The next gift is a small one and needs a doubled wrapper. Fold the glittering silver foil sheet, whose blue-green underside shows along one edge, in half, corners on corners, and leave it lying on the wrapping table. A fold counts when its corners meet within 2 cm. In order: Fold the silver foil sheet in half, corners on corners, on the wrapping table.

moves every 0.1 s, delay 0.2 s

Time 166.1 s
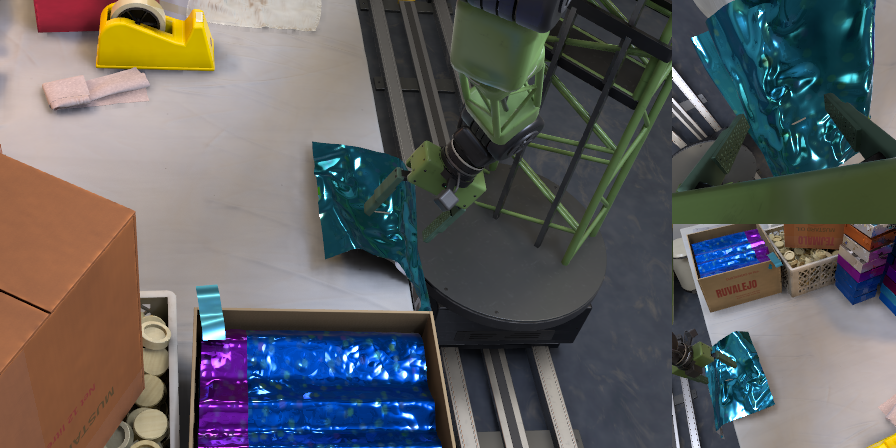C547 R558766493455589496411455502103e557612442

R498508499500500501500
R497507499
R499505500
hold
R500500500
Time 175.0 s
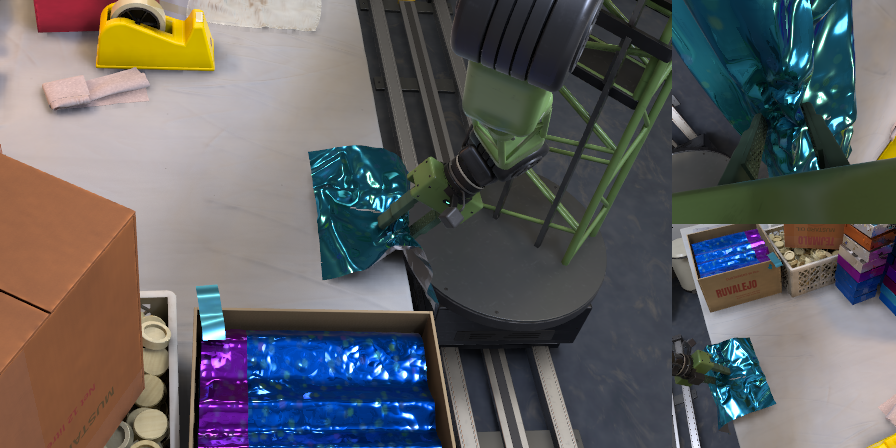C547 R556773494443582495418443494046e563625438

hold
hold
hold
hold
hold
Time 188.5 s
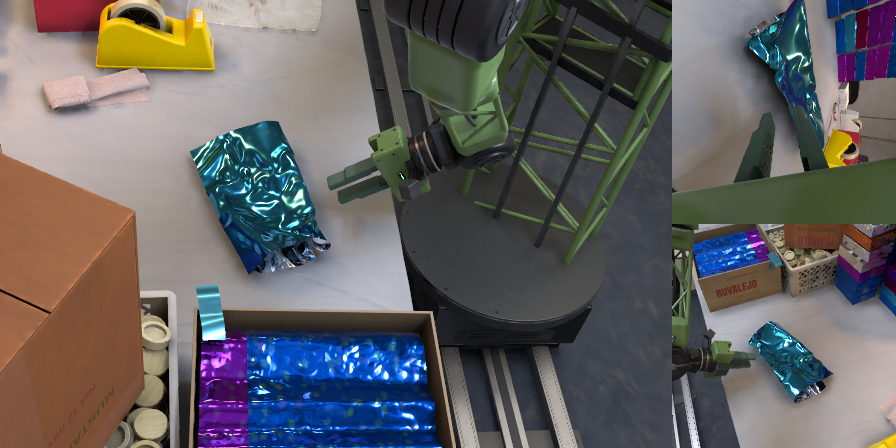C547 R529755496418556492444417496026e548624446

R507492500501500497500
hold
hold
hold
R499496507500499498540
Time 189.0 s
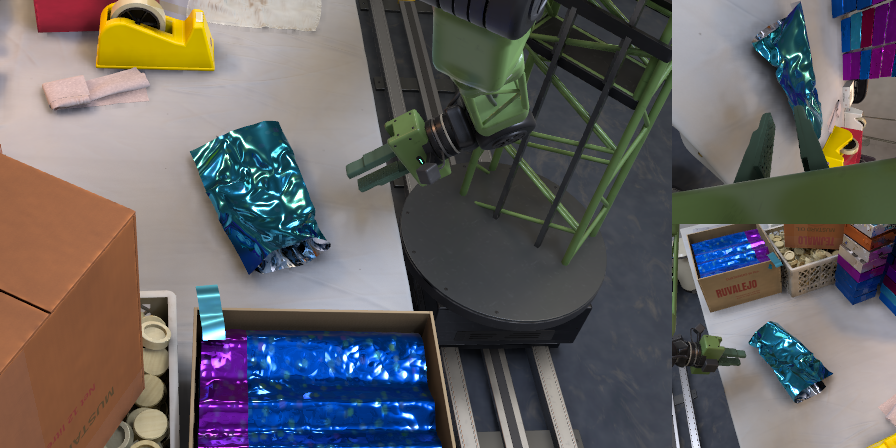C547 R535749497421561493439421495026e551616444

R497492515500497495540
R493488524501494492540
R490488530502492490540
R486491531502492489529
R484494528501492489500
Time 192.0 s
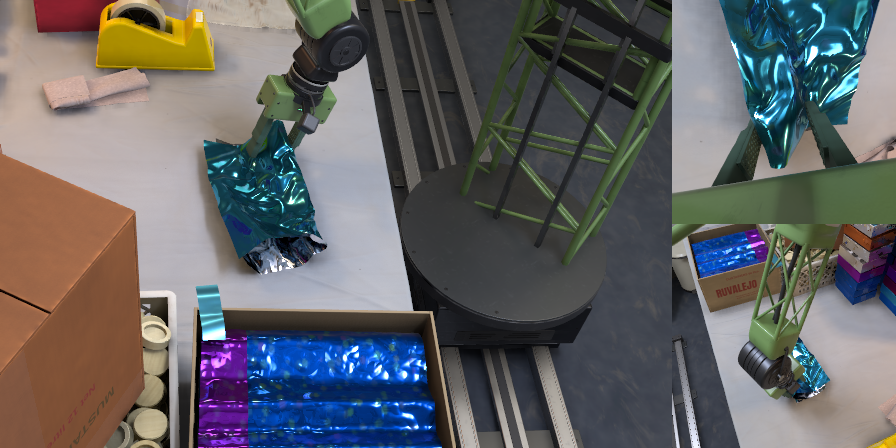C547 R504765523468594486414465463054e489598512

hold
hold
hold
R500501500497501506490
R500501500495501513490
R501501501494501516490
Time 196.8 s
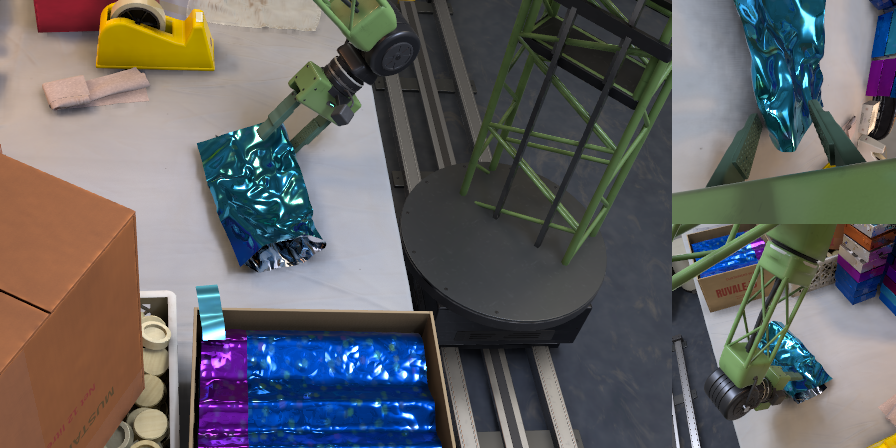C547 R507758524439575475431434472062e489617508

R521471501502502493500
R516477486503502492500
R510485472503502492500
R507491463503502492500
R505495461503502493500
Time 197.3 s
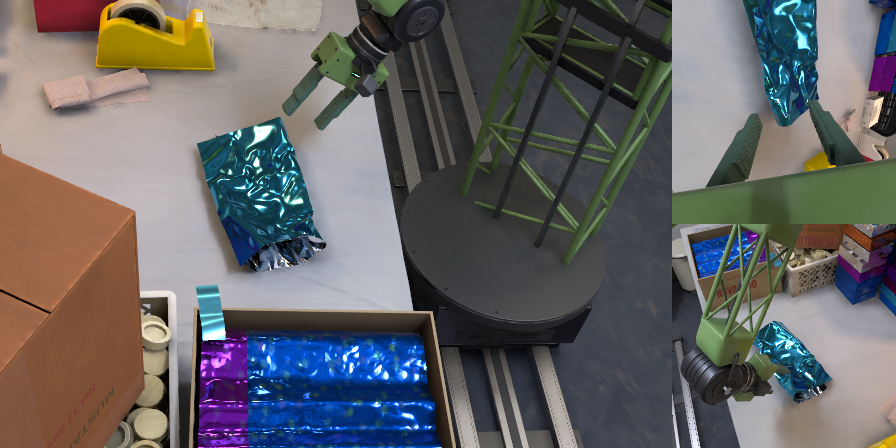C547 R517744523447582479423443471062e494599502

R504498460502502494500
R503500459501502495500
R502500460501501495500
R502501461501501496500
R501502463501501496500
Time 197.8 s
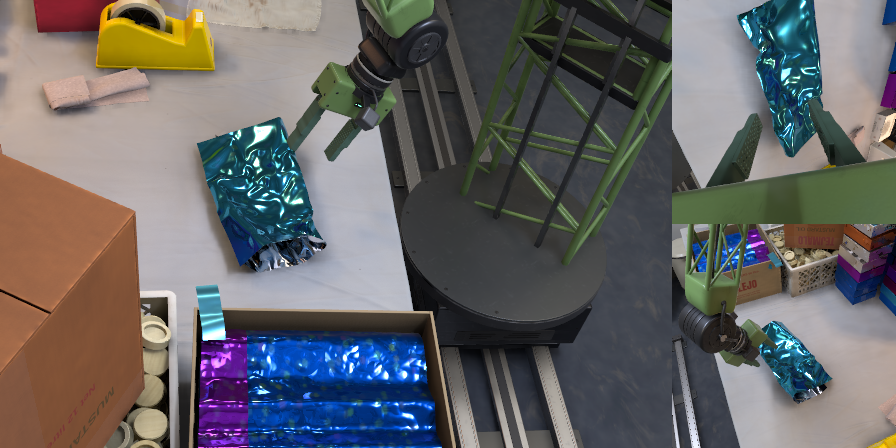C547 R520742501456588485416453472062e513581483

R500503467501501497500
R500502475501501497500
R500502483
R500501491
hold
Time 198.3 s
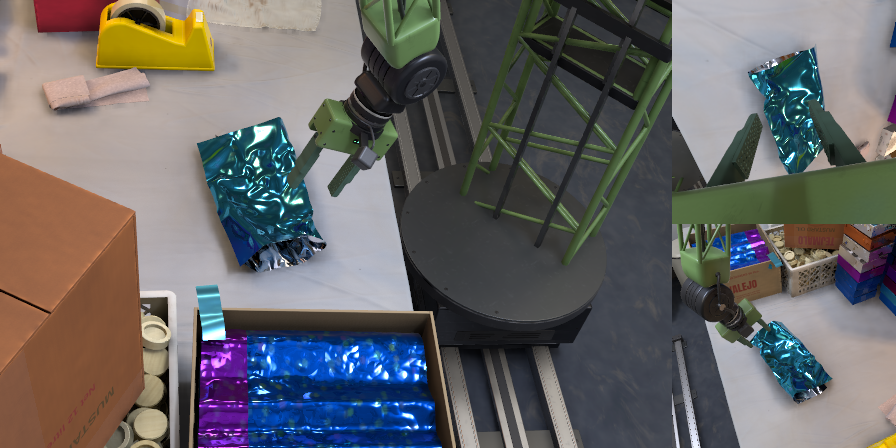C547 R521744485461591488413459473062e526574472

hold
hold
hold
R499500508500499500518
R498500518
R496500529500498501500
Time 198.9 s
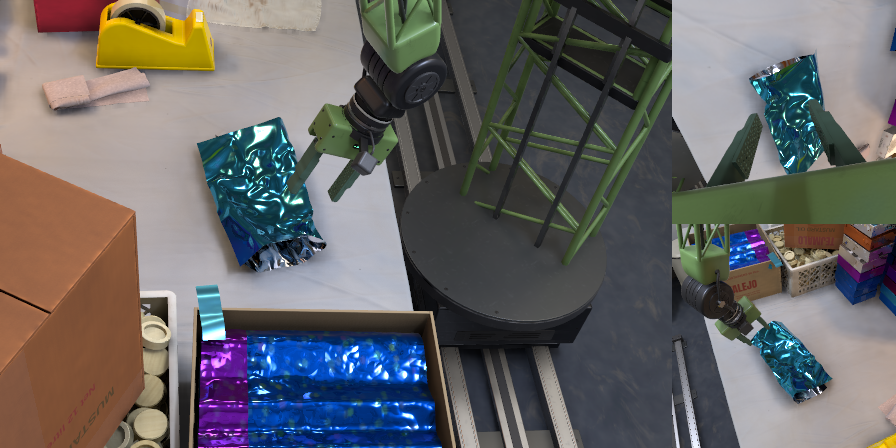C547 R521744483461591487413459473062e528574471

R496500536500496502500
R494500543499495502500
R492501548499496501500
R491502549500497500500
R490503549500497499500
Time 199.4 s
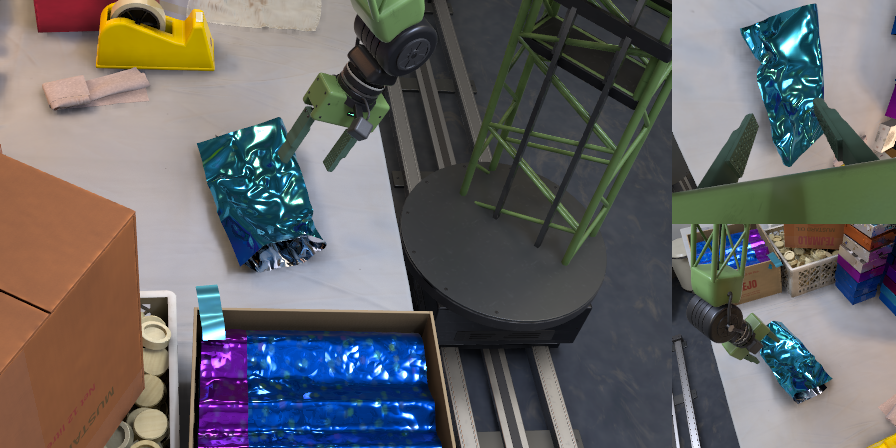C547 R518744502460590484416457468079e515578483

R488507548501497498500
R486513544501497497500
R486521526502498496500
R487528508502499496500
R490526498501500497500
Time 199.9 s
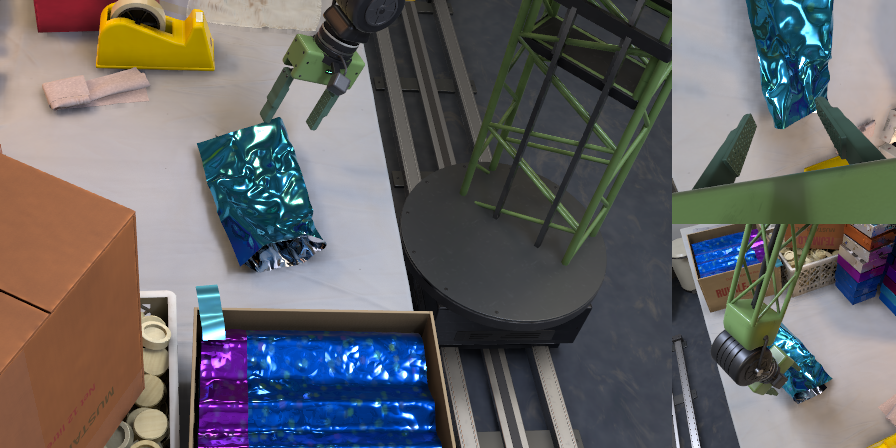C547 R511748526464592483416460463080e492584511

R493520497
R495514498500500499500
R496513498
R496511498
R496510498
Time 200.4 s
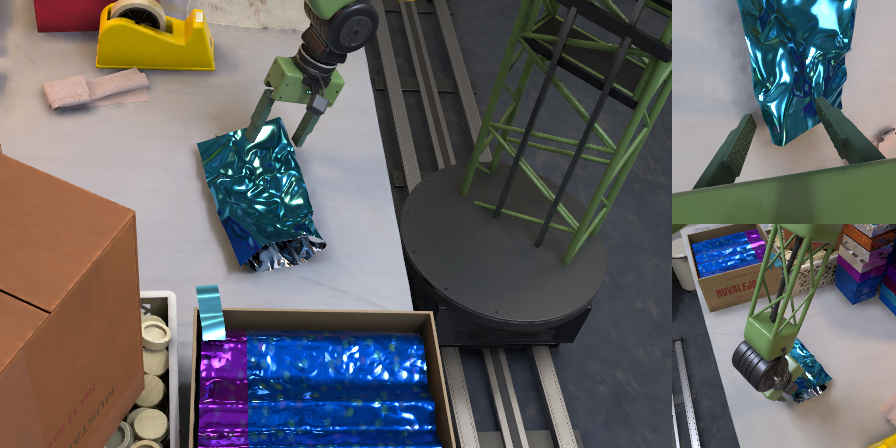C547 R506760525468593485415464462080e488594515

R498506499
hold
hold
hold
R501503500499500503466
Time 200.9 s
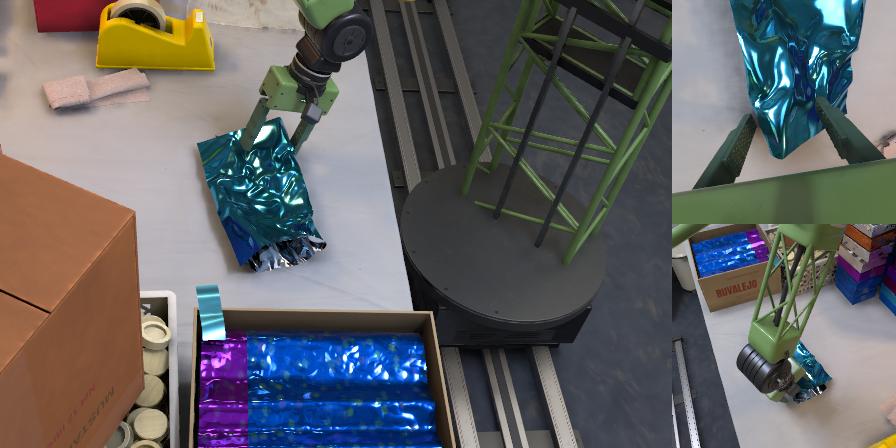C547 R505763525467593485415464462080e487597515

R502506501498500505500
R502506501498500506500
R501504501498500505500
hold
hold
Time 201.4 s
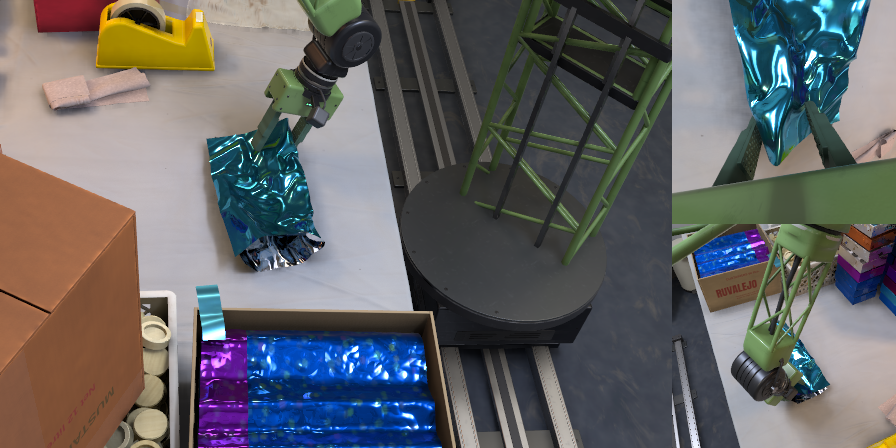C547 R506765525461590482418457463046e487602514

hold
R500500500
hold
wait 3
R501502500497500507490
R501503501494500514490
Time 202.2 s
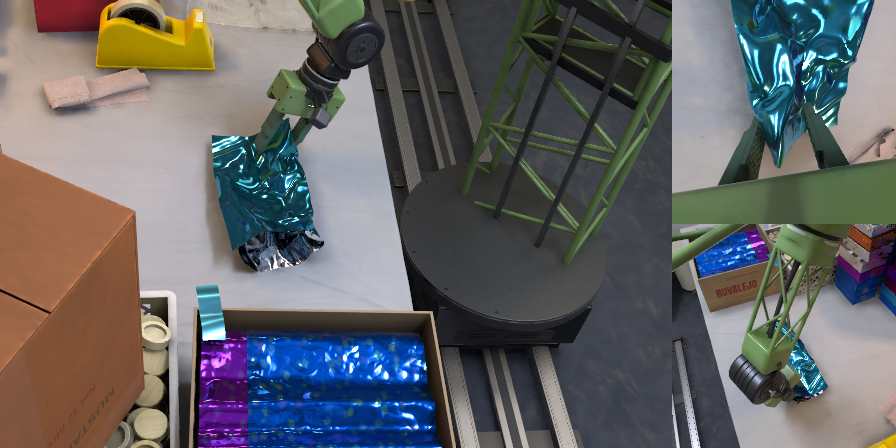C547 R506765526460590481418456463046e486604514

R502504501493500517490
R503502501493500518490
R504503501493500518490
R503503502493500517490
R503503502493500516490
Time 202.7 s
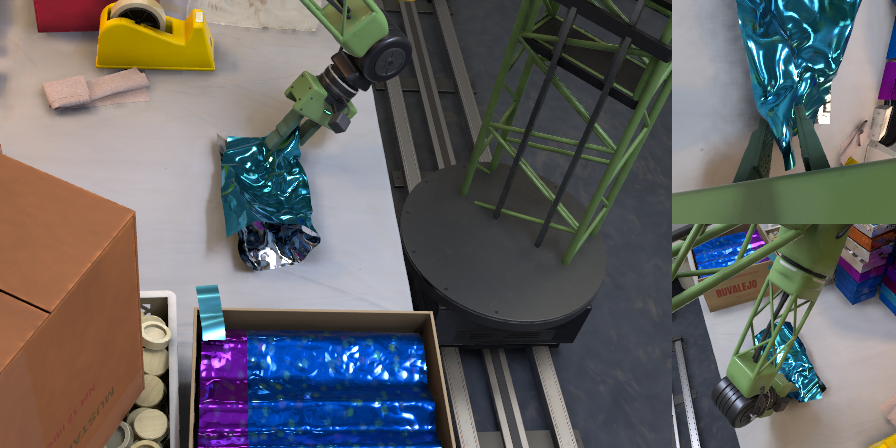C547 R507766526439574472432433469024e486622512

R503502502494500514491
R503501501496500509494
hold
hold
hold
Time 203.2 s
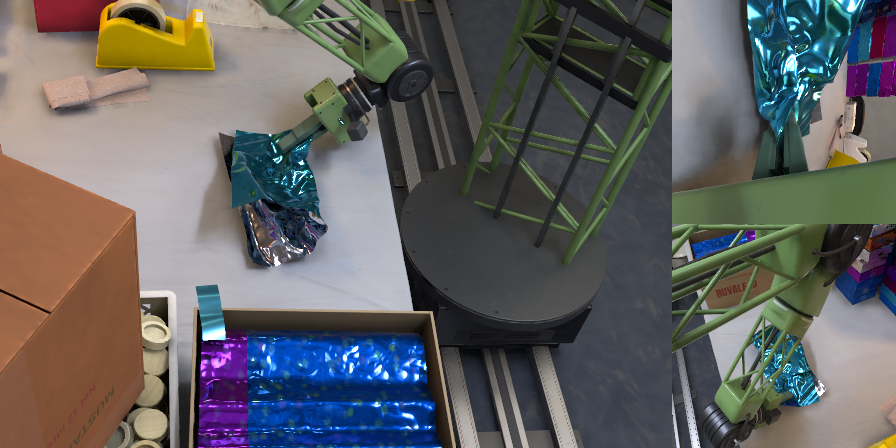C547 R508767527425556465449417477003e487645512

hold
hold
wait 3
R499497499503500495500
R499494499504500490500
R500494500503500492500
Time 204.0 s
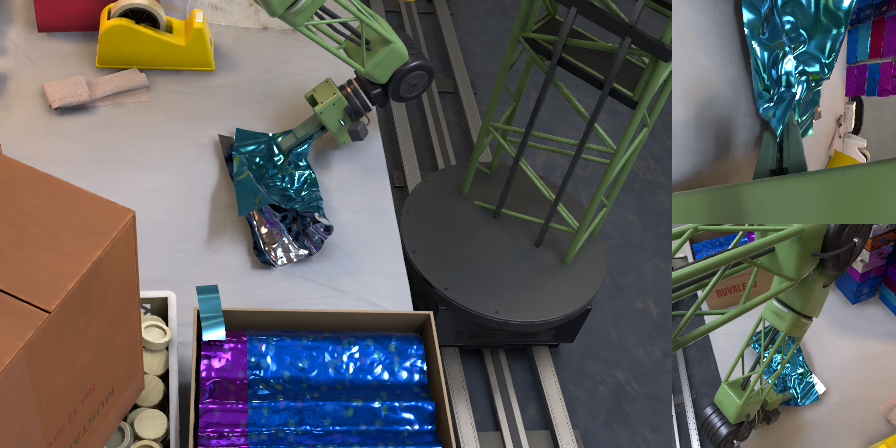C547 R508767527425556465449417477003e487646512

hold
hold
hold
hold
hold
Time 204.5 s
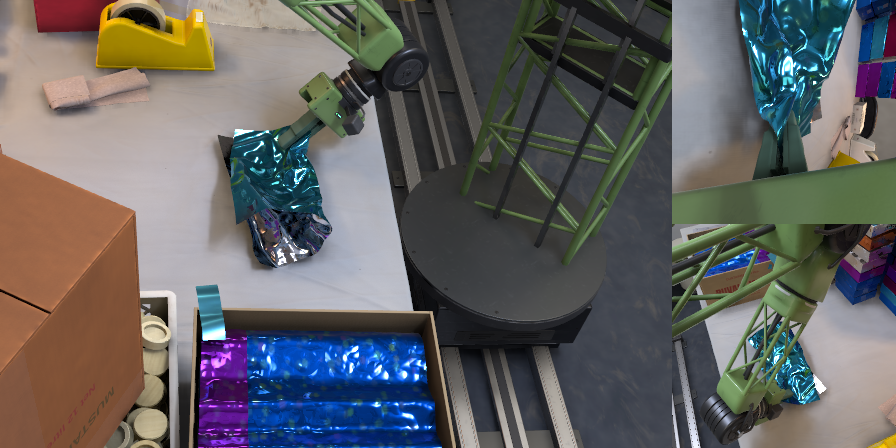C547 R508765526430564468441423474003e486636512

hold
hold
R498497499501500498540
R498492499502500495540
R502485501503500493540
R508480504504500491534
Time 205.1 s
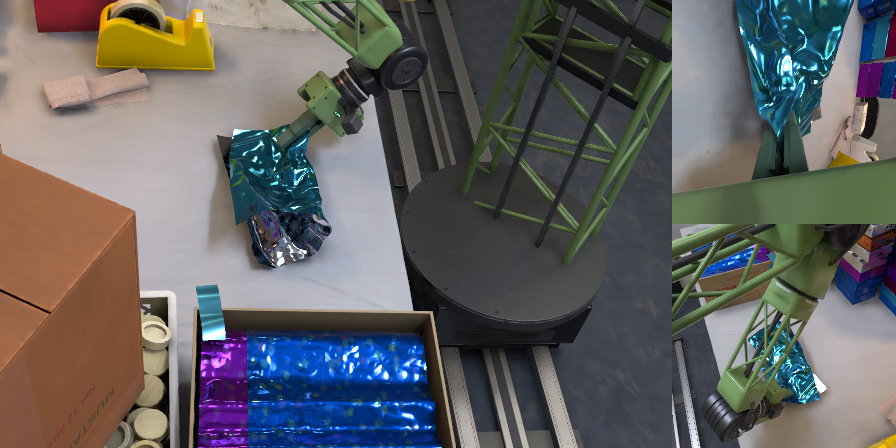C547 R507764526432566468440425473008e486634512

R518474506504501490500
R525470505504502490500
R522470495504503490500
R514474483504504490500
R507481473503505492500
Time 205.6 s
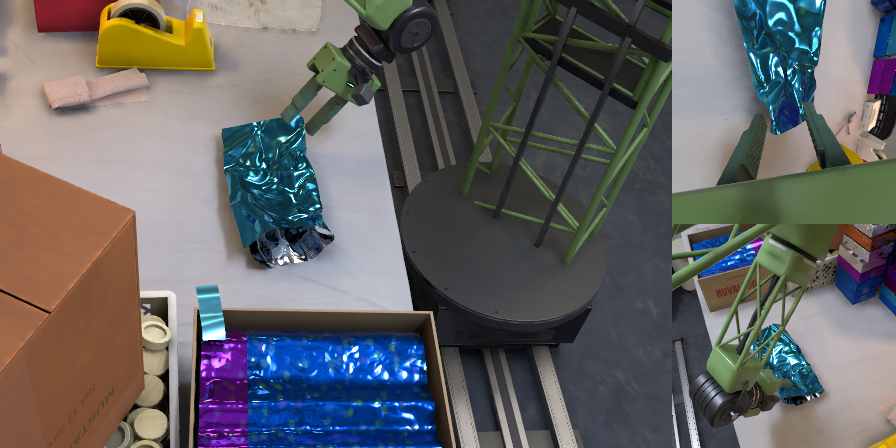C547 R515752528443578475428438469048e488614510

R502489470502504495500
R500496475501503498500
R500499483
R500499491
hold
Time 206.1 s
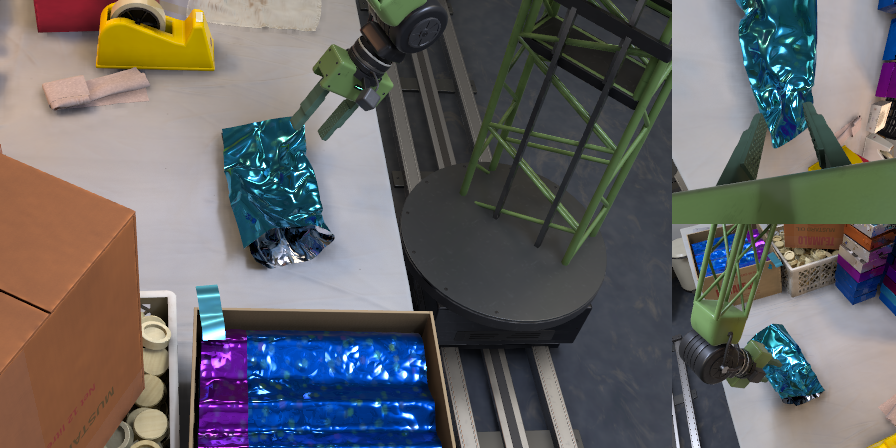C547 R519745516450584482420446472048e502592493

R500500500
hold
R501500499500500500536
R503500493499501502500
R506500486499502504500
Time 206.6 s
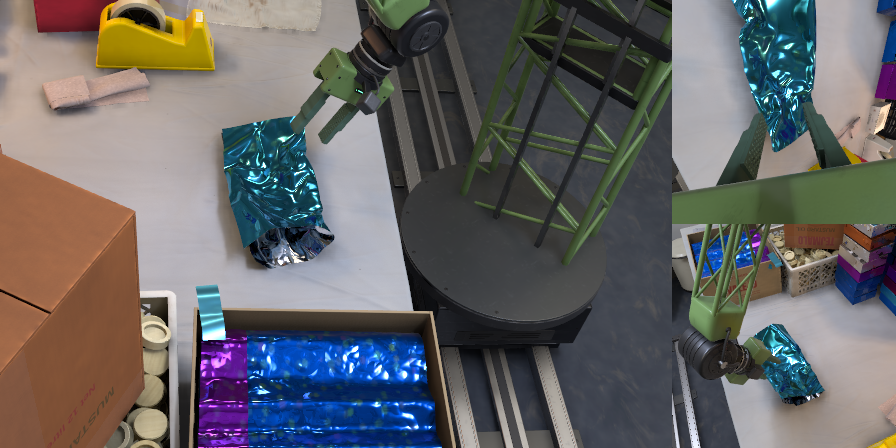C547 R519744514450584482420446472048e504591490

R510500476498503507500
R512500469498504510500
R515501464497504511500
R516501462497504512500
R517503462497504512500
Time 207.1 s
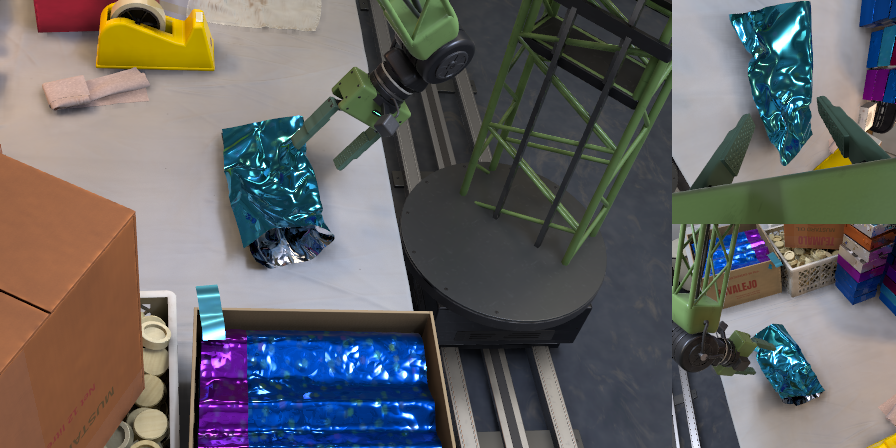C547 R524744503439577482426437478084e517596474

R517506460498504512500
R510512467498503511500
R498516477498502509500
R488517488499502506500
R484514494499501503500
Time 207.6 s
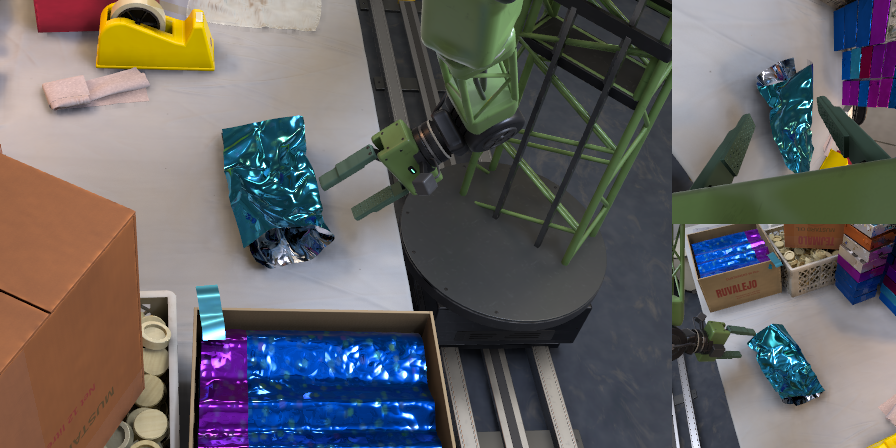C547 R531748484424562482439422486084e548607447

R485511497
R486510499
R488508498
R490507498
R493504499
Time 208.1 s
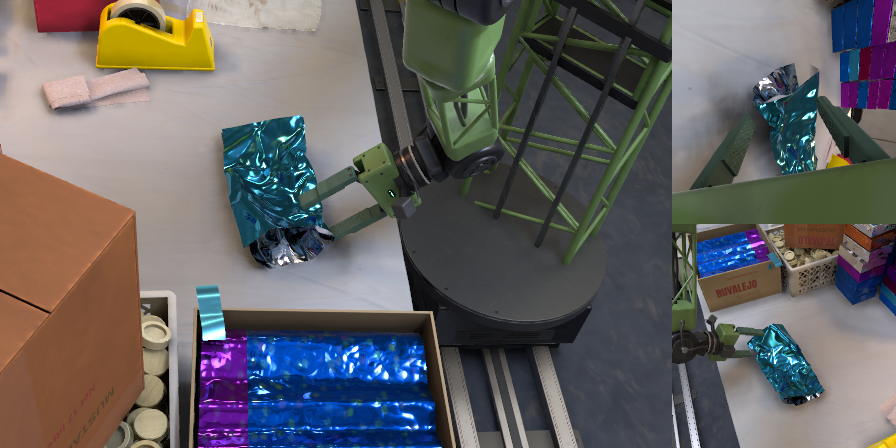C547 R524755481421559482442419488084e546615448

hold
hold
hold
R500506500501500497466
R500512500502500494500
R500513500501500493500
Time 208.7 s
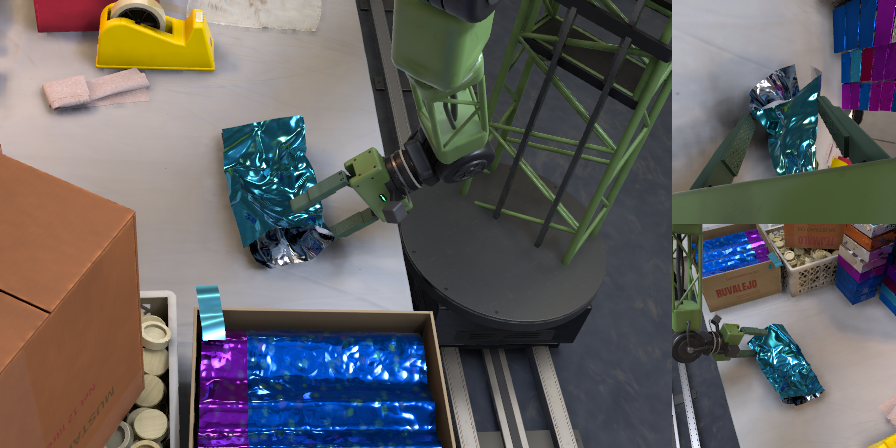C547 R521757481421559482442419488084e543615450

R500511500501500494500
hold
R500501500
hold
hold
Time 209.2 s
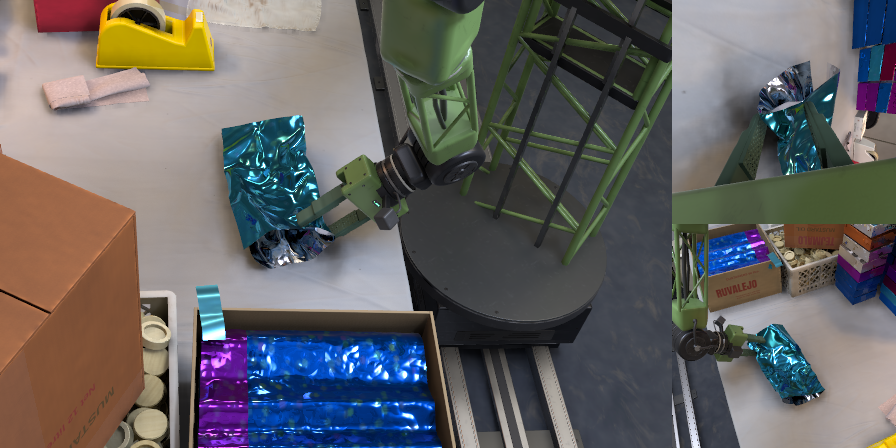C547 R521762481427566484435425486050e540614452

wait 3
R501504501499500503460
R503509501499500506460
R504511500499500507460
R504509500499500507470
R503507501499500506500
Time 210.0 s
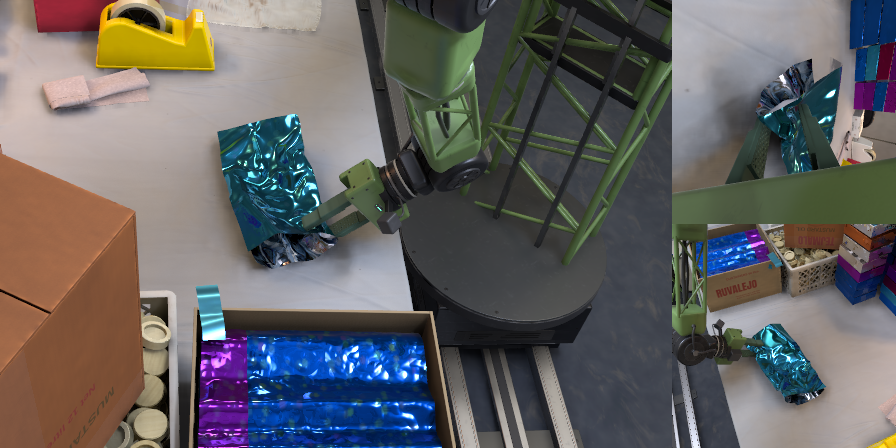C547 R522764481424562483439422487030e541619450

R503506501499500505500
hold
hold
hold
hold
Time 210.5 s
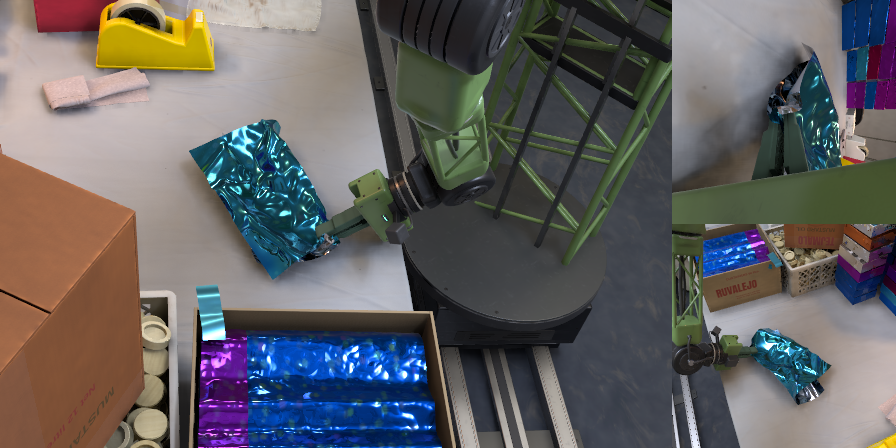C547 R523767481419556482446417488004e546629447

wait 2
R500500500500500499500
R499497500501500495500
R499494500502500492500
R499494500501500494500
hold
R500500500500500499500
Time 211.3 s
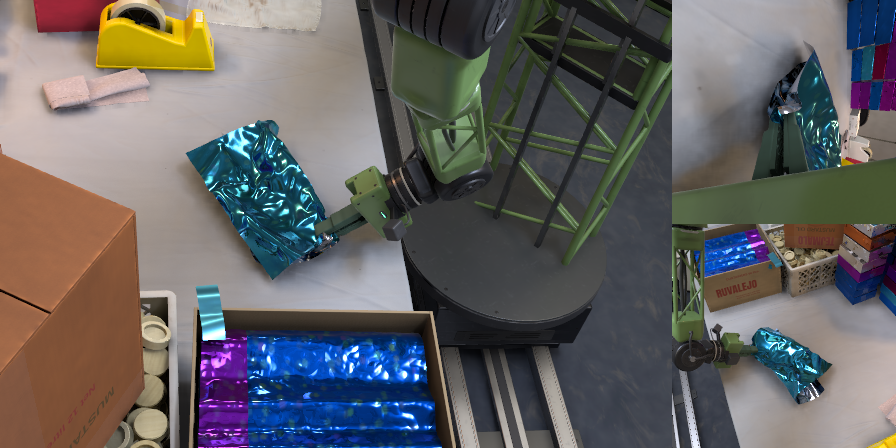C547 R523766481422561483441421487004e544624449

hold
hold
hold
hold
R499497500500500498540
R499492500501500495540
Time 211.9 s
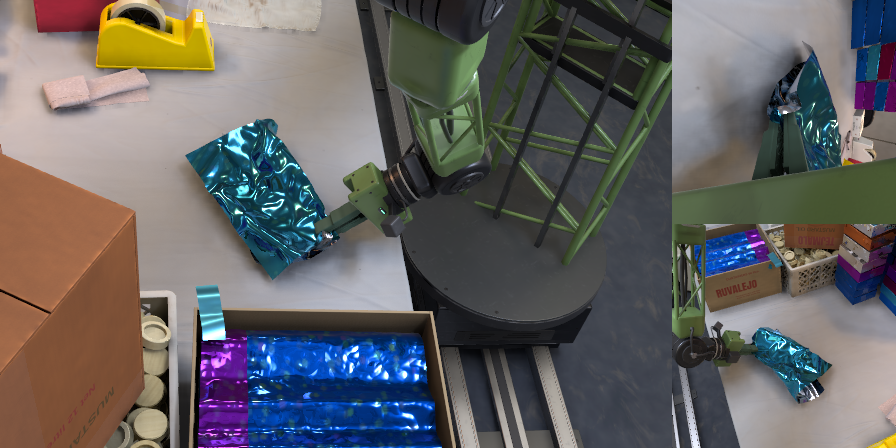C547 R523765481424563483439422487004e543622449

R502486501501500493540
R509481502501500493535
R517475504502499492500
R523471506502499491500
R516470512502499489500
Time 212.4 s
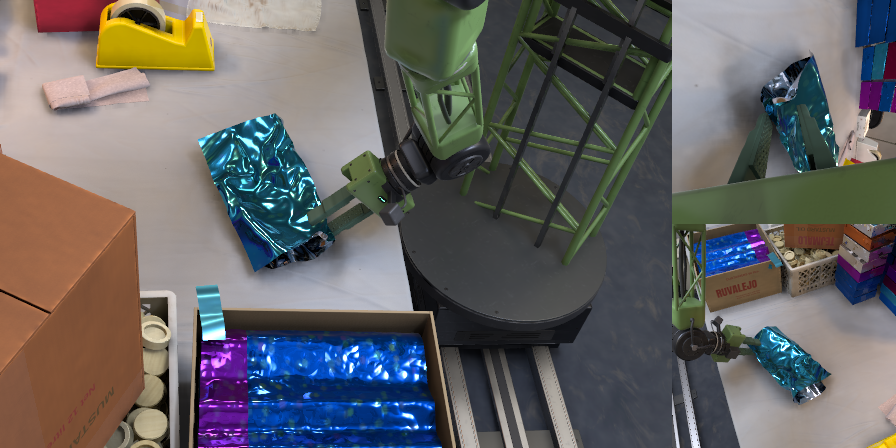C547 R524760482429569484432428486041e541611451

R505473516503498487500
R492479518503498487500
R486487517502499490500
R485494514501499493500
R488498510501499496500
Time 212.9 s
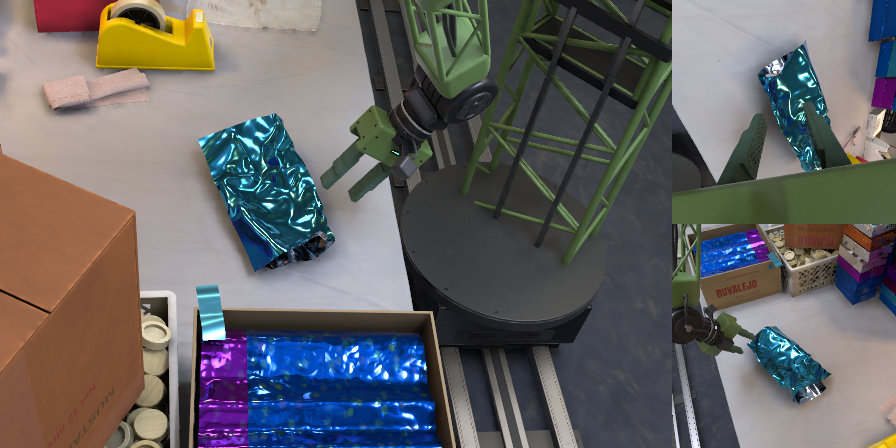C547 R529745489445582486420443480048e535587460

R494498504500500498500
hold
hold
hold
R499501509500499500520
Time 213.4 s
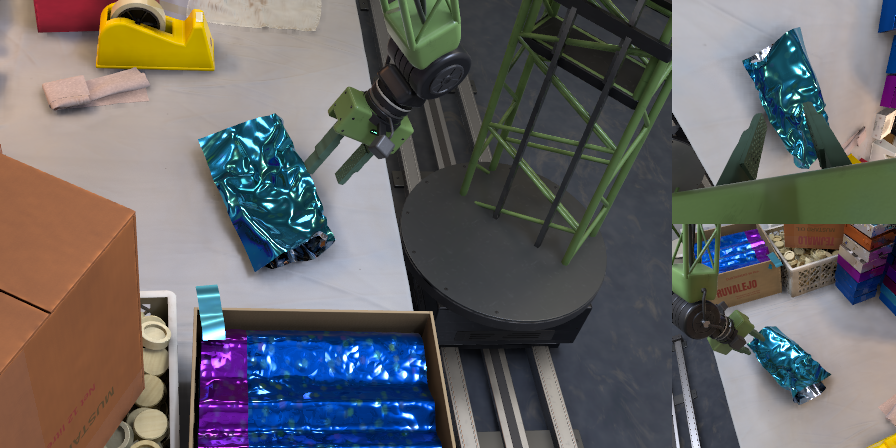C547 R525743492451586487416450479048e527581469

R498501519500498500500
R495503530500497499500
R493506537501496499500
R488514539501494499500
R484521536500492499500
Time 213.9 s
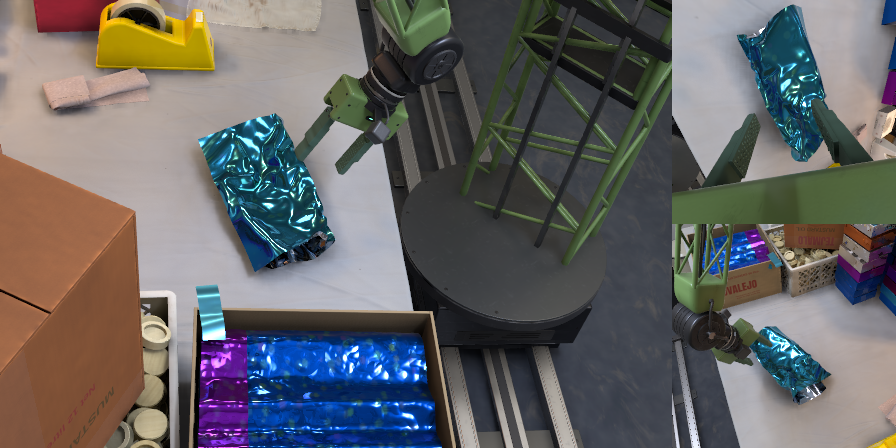C547 R523744502452587486417450476068e520584475

R482527523500494499500
R484529510500496500500
R488524500
R491518499
R492513498
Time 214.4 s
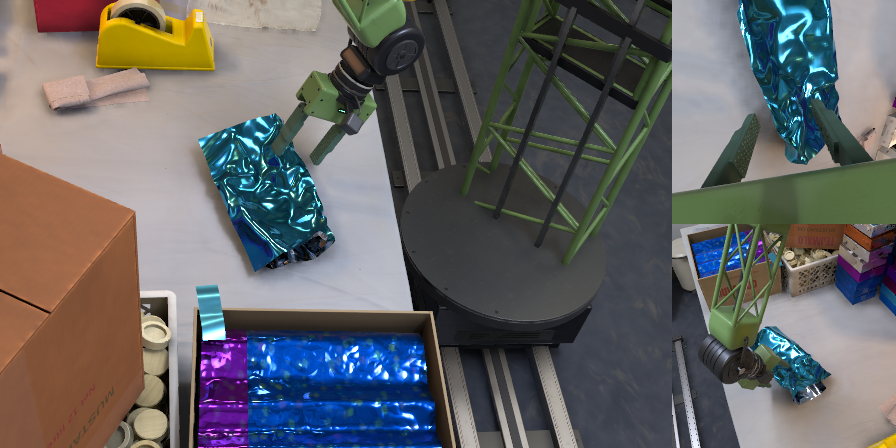C547 R515757514455587482419451467068e500598494

R494511497
R497507498
hold
R500500500
hold
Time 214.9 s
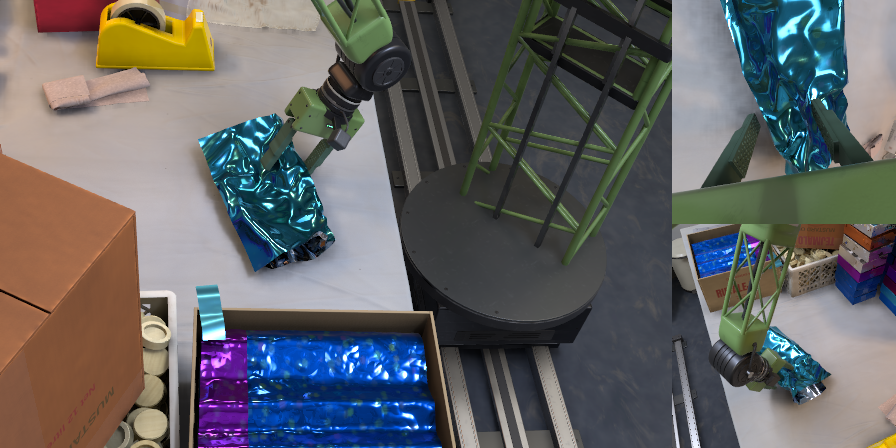C547 R511763513455587481419451467068e498604495

R500500500500500499476
R498503499500500498500
R496506499501500497500
R496507499501500497500
R497505499501500497500
hold
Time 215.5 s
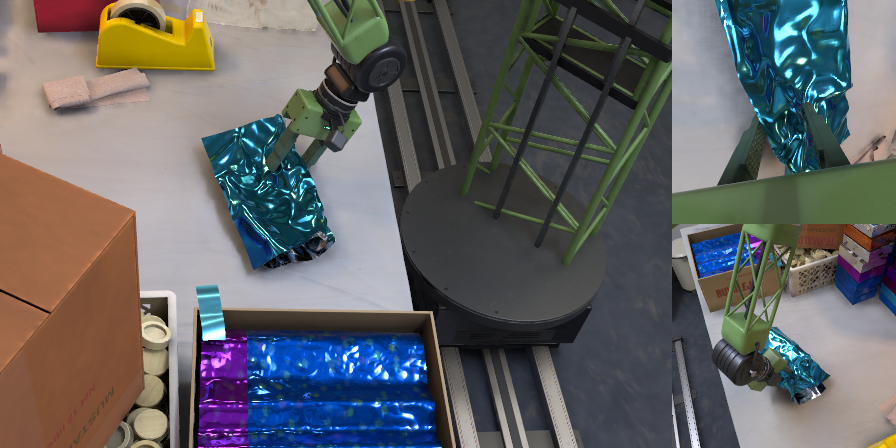C547 R511764513457589482418453467044e497603496

hold
hold
hold
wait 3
R501502500497500507462
R501503500495500515500
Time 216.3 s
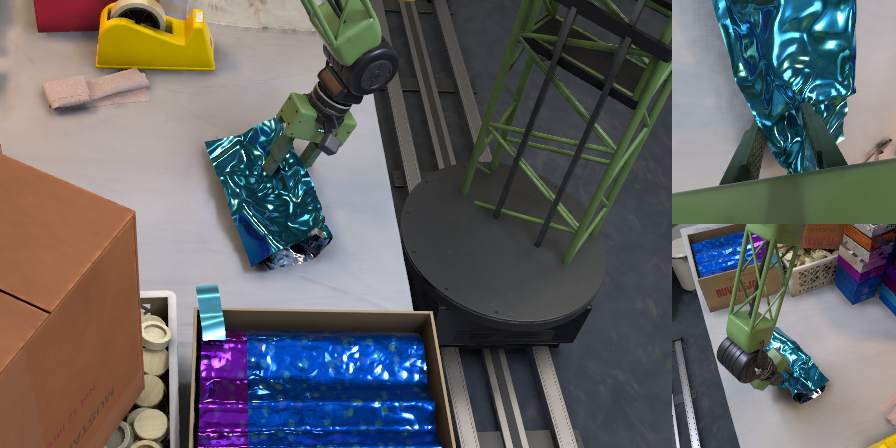C547 R510765512459590483417456466044e497603497

R502503500494500518500
R502502501493500518500
R502502502493500518500
R502502501493500518500
R502501500494500518500
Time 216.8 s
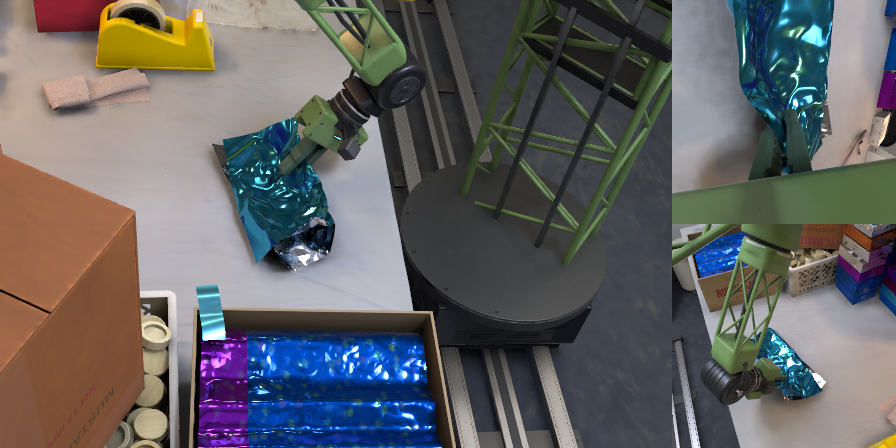C547 R511766513438574474431433472006e498620492

R502501501495500516500
R502500501496500510500
R501500501
hold
hold
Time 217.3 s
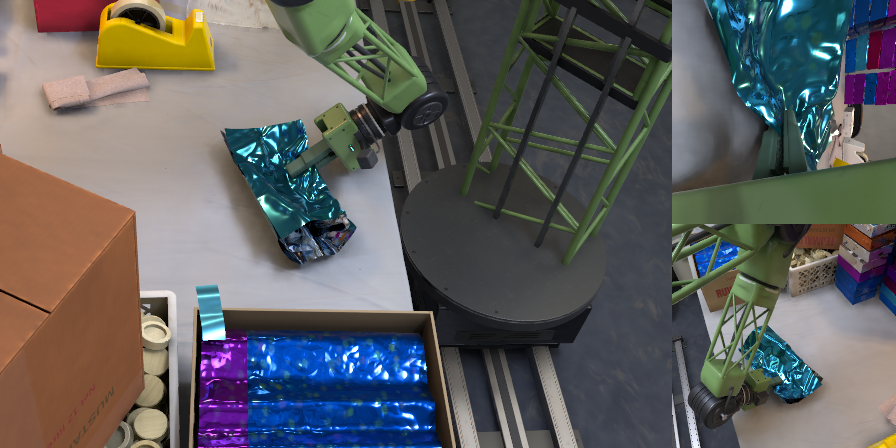C547 R511767513423554468449416480003e502643489

hold
hold
hold
hold
hold
hold
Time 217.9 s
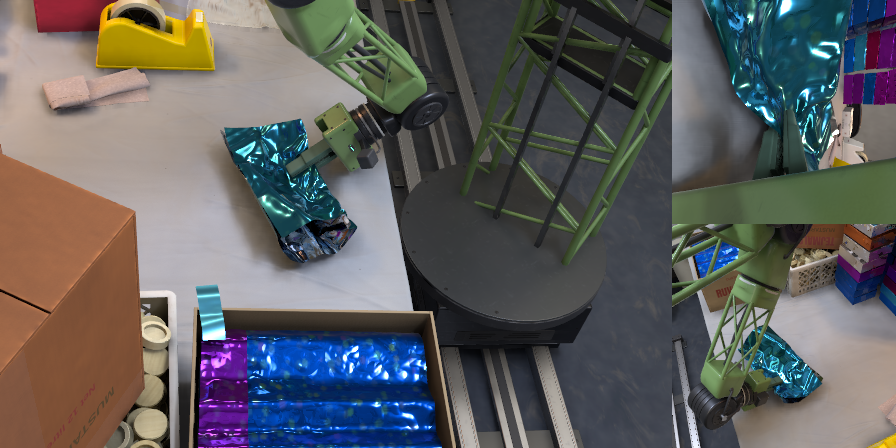C547 R511767513422554468450416480003e502643489

hold
hold
hold
R499497499503500493500
R499495499505500487500
R499495500504500490500
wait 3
